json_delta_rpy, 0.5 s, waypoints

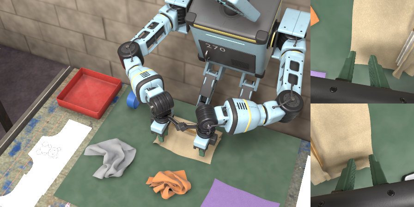R 583 -92 898, -2 0 -100, 100 -1 -2, 26. L 579 81 898, -2 1 -100, -100 0 2, 26. Base. Camera 1405 322 2158, -58 -31 -75, -44 90 -3

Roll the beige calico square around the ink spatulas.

{"right": {"position": {"x": 7.4, "y": 5.2, "z": -31.1}, "rotation": {"roll": 0.0, "pitch": -0.2, "yaw": 0.0}}, "left": {"position": {"x": 8.3, "y": -0.4, "z": -31.7}, "rotation": {"roll": -0.1, "pitch": -0.2, "yaw": 0.0}}, "base": {"forward": 0.0, "left": -0.1, "turn_left": 0.0}}
